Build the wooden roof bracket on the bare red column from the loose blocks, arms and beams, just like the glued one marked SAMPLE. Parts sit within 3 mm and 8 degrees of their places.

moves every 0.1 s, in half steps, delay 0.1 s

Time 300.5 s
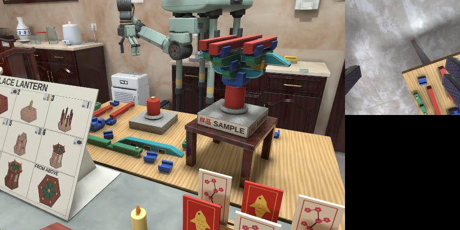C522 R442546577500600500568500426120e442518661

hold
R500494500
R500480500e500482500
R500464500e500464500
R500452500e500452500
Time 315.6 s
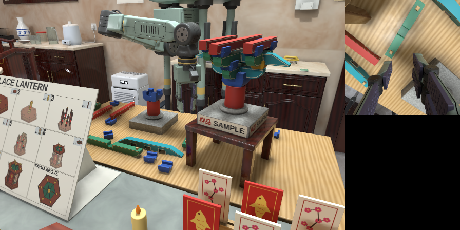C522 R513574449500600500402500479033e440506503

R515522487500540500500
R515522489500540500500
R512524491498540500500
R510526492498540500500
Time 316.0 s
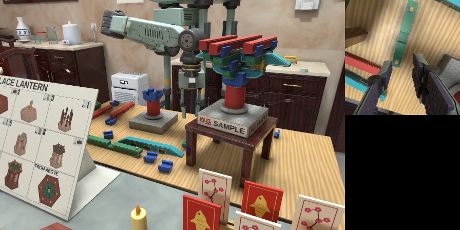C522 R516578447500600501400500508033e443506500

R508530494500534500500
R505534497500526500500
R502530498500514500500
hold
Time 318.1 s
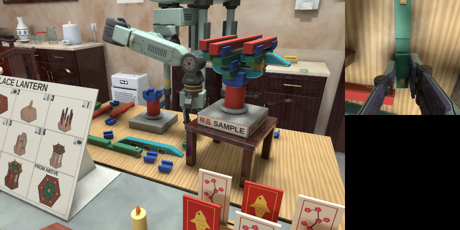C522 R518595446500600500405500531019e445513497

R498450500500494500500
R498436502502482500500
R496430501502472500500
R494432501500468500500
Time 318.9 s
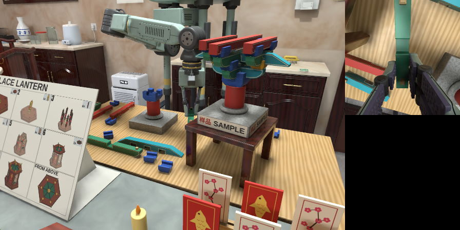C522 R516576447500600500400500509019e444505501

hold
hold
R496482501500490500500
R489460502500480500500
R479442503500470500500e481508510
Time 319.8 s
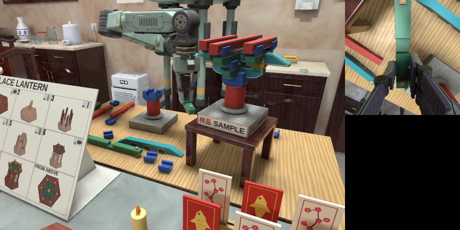C522 R509561448501600500402501480019e438505506

R448458529500462502500
R444464538500462502500
R443470542502464500500
R443478544502462500500
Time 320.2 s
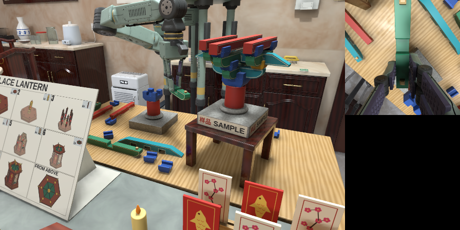C522 R500553454500600499409500458019e431503512

R444482547502462500500e456498556
R445486551502462500500e460498557
R445488553502462500500
R445494551500462500500
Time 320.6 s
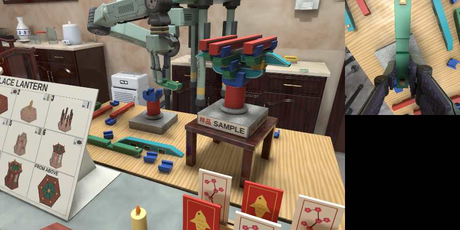C522 R487549465500600500426500432019e420504526

R445500551502462500500
R445508551502462500500e461522561
R450518546502466500500e468518560
R466530531500474500500
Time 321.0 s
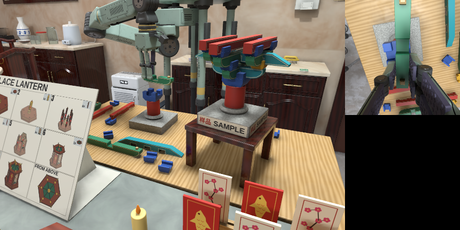C522 R477549474500600500444500417019e414508535

R484538515502484500500
R497528503502492500500
hold
hold
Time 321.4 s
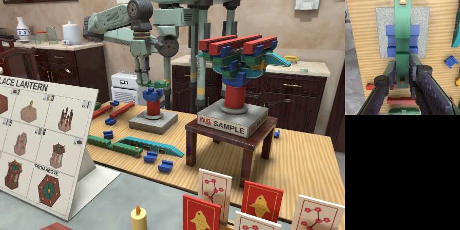C522 R473555478500600501456501410019e411512541

hold
R498506500
R498512500498500498500
R500518500
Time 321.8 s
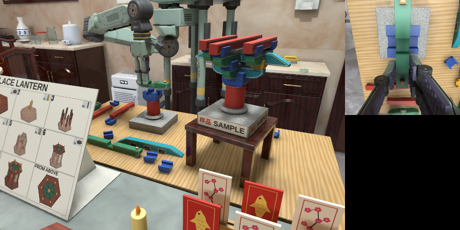C522 R473555478500600501456500410019e410512541

R500518500
R500516500
R500514500
R500514502
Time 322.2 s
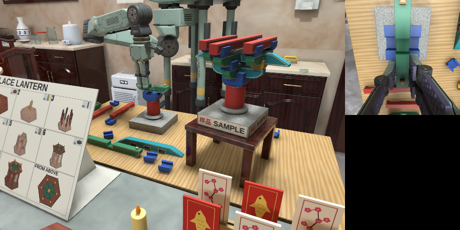C522 R473559478501600500456500410019e410514541

R500512500
hold
R500502500
hold
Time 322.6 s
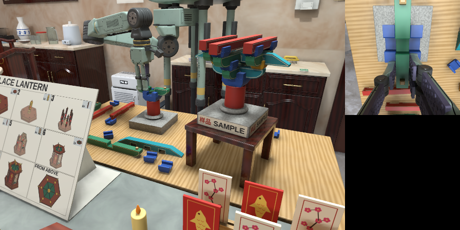C522 R473561478501600500456500410019e409516542

hold
R500500500500500500515
R500500500500500500511
hold
hold
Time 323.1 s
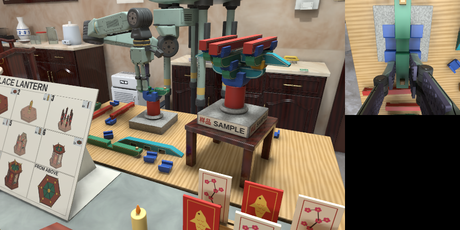C522 R473561478501600500456500410026e409516542

R500496498
R500478500
R506458499
R529448498500502500500
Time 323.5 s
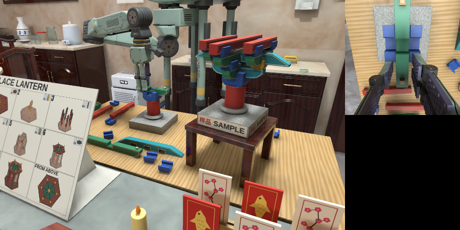C522 R473558478501600500456500410030e410513541

R560450497500504500503
R592468494500508500500
R608492494502508500500
R616508494502508500500
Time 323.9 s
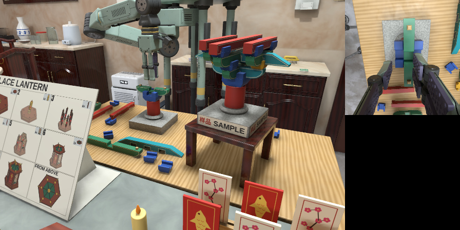C522 R483550478501600500454500411033e415507534

R621514493500508500500
R616520494498508500500
R614526493500508500500e570492420
R609538492500508498500e571526412
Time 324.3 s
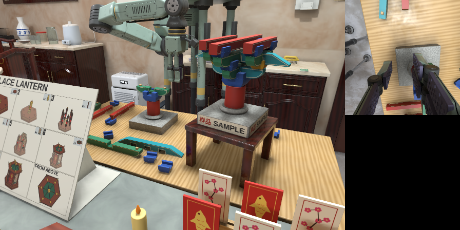C522 R510553476500600500448500415033e432500514

R604554493500510498500e568538417
R590574494498510498500e563538432
R575588495498508500500
R550596497498508500500
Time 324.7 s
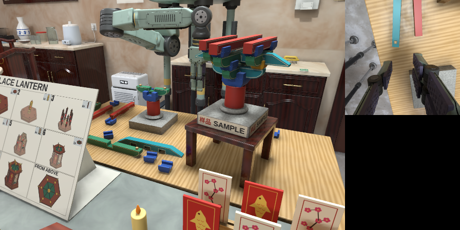C522 R529563475500600501443500418033e443505501

R531598499
R513580499498504498500
R504560499500504498500
R498532500
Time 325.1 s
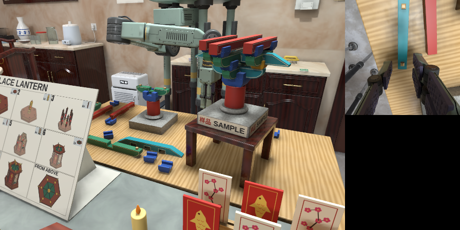C522 R536583475500600500440500420033e449514494

hold
R500500500
hold
hold
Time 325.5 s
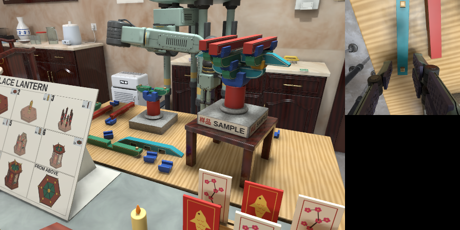C522 R536586475500600501439501421033e449515494

hold
R500512500
R500526500
R500536500
R500534500
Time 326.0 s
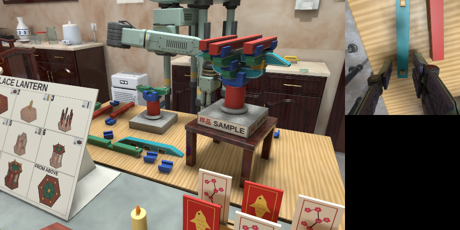C522 R536589475500600501439501421033e449516494

R500528500
R500520500498500500477
R500512500
hold
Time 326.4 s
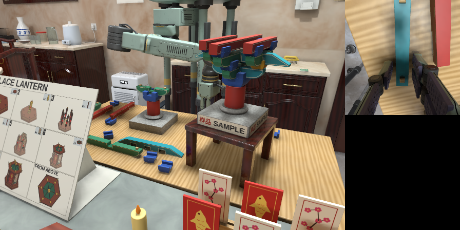C522 R536594474500600500439500421029e449518493

hold
hold
hold
R500498500
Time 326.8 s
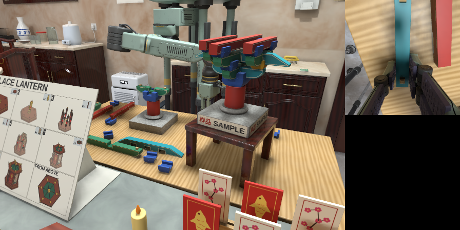C522 R536595475500600500439500421019e449519493

R500482500
R500462500500502500500
R498442500500512500500
R496432499502522500500
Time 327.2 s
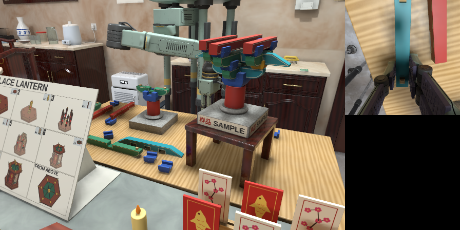C522 R536590475500600500438500422019e449517494

R494430501502530500500
R493440503500528500500
R496464501500518500500
hold
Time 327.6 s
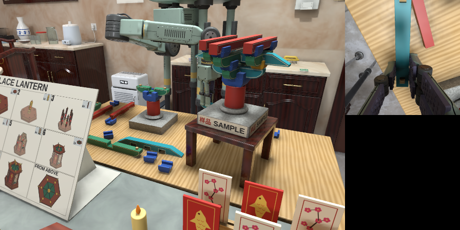C522 R535577475501600500424500435019e448509497

R500500500
hold
hold
hold
R494478501500510500500
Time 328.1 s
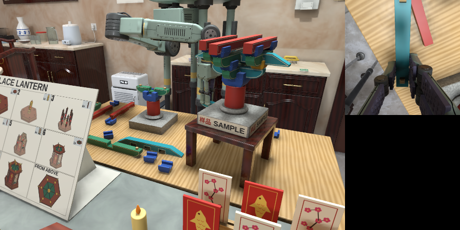C522 R535576475500600500423500436019e448508497

R487456503500522500500
R476438505500532500500
R470432507500538500500e474484525
R457432509500540500500e465500527
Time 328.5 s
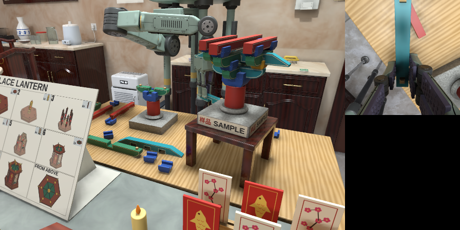C522 R532567475500600500414500449019e445504500

R449438509500540500500e459496534
R440446511502540500500
R434452512502542502500
R430462511502542502500
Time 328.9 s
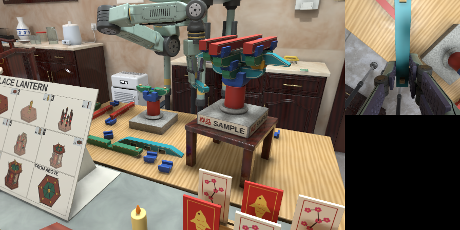C522 R521554478501600500403501475019e437502507

R424466509500542500500
R422472511500540500500
R422478511500540500500
R419482512502540500500
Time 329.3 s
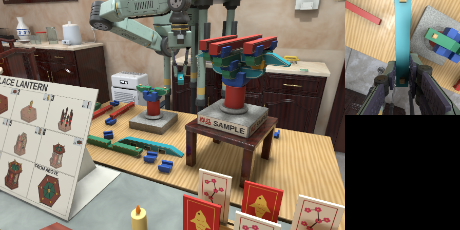C522 R503547480501600500400501509019e425497524

R420486510502540500500
R422498511502540502500e463504563
R426510510500538502500
R447526506500530502500
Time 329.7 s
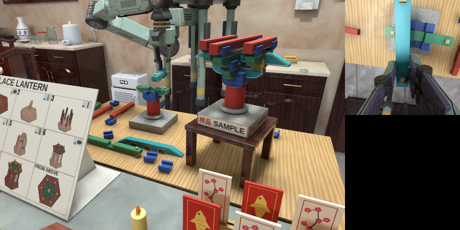C522 R489546482501600500405500533019e419497535

R472536504500518500500
R494528501500508500500
hold
hold
